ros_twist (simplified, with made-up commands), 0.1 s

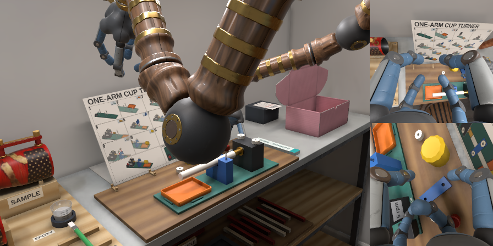R 641 -76 45, -21 58 -79, 26 -74 -62, 14, tips 0 -60 179, 60 0 179, 0 -26 116, -60 0 179. L 677 237 391, 55 -15 -82, 55 -67 50, 53, tips 0 37 179, 36 0 179, 0 -36 179, -37 0 179. Base. Camera -145 686 515, 74 -59 -32, -63 -77 -5

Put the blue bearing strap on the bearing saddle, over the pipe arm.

right_twist: {linear: {x: 0.000, y: 0.000, z: -0.043}, angular: {x: 0.00, y: 0.00, z: 0.00}}
right_gripper: {position: 0.014}
right_thumb: {thumb_x: 0.000, thumb_y: 0.000, thumb_z: 0.000}
right_index: {index_x: 0.000, index_y: 0.000, index_z: 0.000}
right_middle: {middle_x: 0.000, middle_y: 0.000, middle_z: 0.000}
right_ring: {ring_x: 0.000, ring_y: 0.000, ring_z: 0.000}
left_twist: {linear: {x: 0.000, y: 0.000, z: 0.000}, angular: {x: 0.00, y: 0.00, z: 0.00}}
left_gripper: {position: 0.054}
left_thumb: {thumb_x: 0.000, thumb_y: 0.000, thumb_z: 0.000}
left_index: {index_x: 0.000, index_y: 0.000, index_z: 0.000}
left_middle: {middle_x: 0.000, middle_y: 0.000, middle_z: 0.000}
left_ring: {ring_x: 0.000, ring_y: 0.000, ring_z: 0.000}
cmd_vel: {linear: {x: 0.000, y: 0.000}, angular: {z: 0.00}}
